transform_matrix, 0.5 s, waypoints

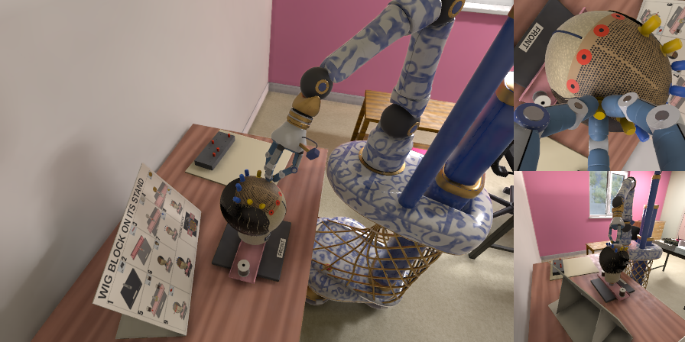R 280 410 292, 12 49 -86, 85 40 35, 4, tips 0 -10 145, 9 6 145, -9 4 146. Base. Camera 48 861 823, 37 -60 -71, -84 -54 2
matrix: -0.516 0.848 0.118 0.280 0.771 0.400 0.495 0.410 0.372 0.347 -0.861 0.292; gripper: 0.004; thumb: 0.000 -0.010 0.145; index: 0.009 0.006 0.145; middle: -0.009 0.004 0.146
base: 0.000 0.000 0.000

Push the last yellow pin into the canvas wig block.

matrix: -0.518 0.847 0.122 0.279 0.756 0.386 0.528 0.399 0.400 0.366 -0.840 0.291; gripper: 0.029; thumb: 0.000 0.015 0.127; index: -0.023 -0.013 0.116; middle: 0.024 -0.014 0.116
